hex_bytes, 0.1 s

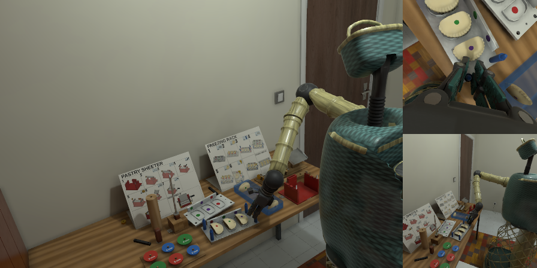R 148 974 1254, -43 89 17, 36 -1 93, 16. Base. Camera 1046, -4 39 92, 99 11 0

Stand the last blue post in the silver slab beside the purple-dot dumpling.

800800800800800800FFF800800800
